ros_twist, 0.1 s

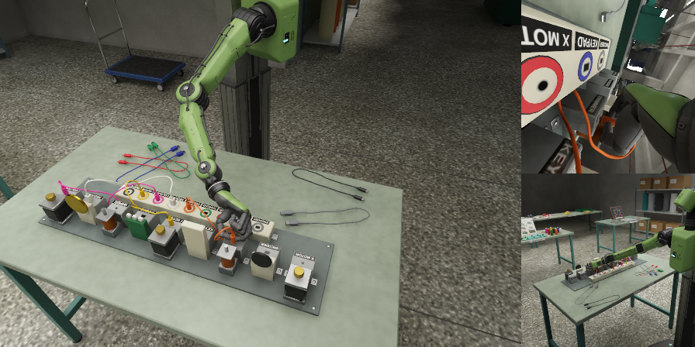R 472 -716 90, 47 -80 -37, 86 51 -1, 1, tips 18 35 105, 18 57 108, 7 45 63, -10 43 56. Base. Camera 871 -1071 796, -48 58 -66, 77 64 -1

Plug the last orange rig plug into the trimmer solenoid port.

twist: {linear: {x: -0.003, y: -0.021, z: -0.054}, angular: {x: -0.04, y: -0.02, z: -0.05}}
gripper: {position: 0.000}
thumb: {thumb_x: 0.000, thumb_y: 0.000, thumb_z: 0.000}
index: {index_x: 0.010, index_y: 0.000, index_z: 0.000}
middle: {middle_x: 0.000, middle_y: 0.000, middle_z: 0.000}
ring: {ring_x: 0.000, ring_y: 0.000, ring_z: 0.000}
cmd_vel: {linear: {x: 0.000, y: 0.000}, angular: {z: 0.00}}
